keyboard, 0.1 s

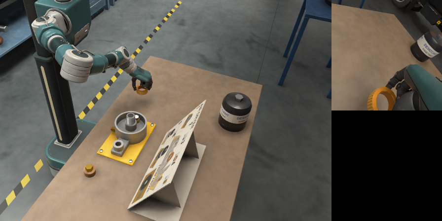R -58 957 1186, 0 100 1, 99 0 12, 36, tips 15 10 124, 15 77 125, 6 44 63, -10 41 57, -22 41 52. Base. Camera 1053, 4 68 73, 100 -6 0

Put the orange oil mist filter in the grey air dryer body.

> a4 r9 s23 e1 x15
